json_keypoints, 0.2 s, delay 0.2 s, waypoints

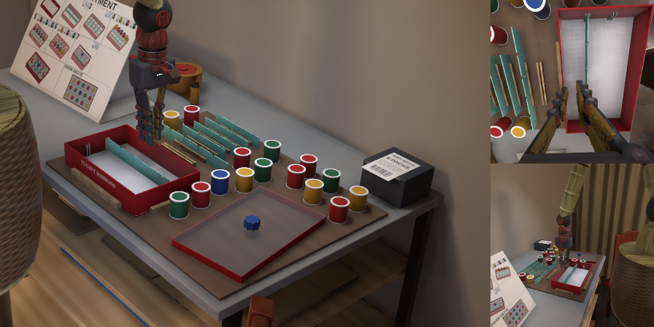R 480 -93 99, 0 0 -100, -99 13 0, 16. Base. Camera -626 -1236 913, 69 54 -49, 64 -76 7
{"arm": {"points": [480.6, -93.3, 219.1, 498.1, -95.9, 99.1, 462.4, -91.1, 99.1]}, "base": [0.0, 0.0, 0.000]}

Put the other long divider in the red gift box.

{"arm": {"points": [568.9, -97.8, 214.4, 586.3, -100.2, 94.3, 550.7, -95.1, 94.5]}, "base": [0.5, -0.1, 0.000]}
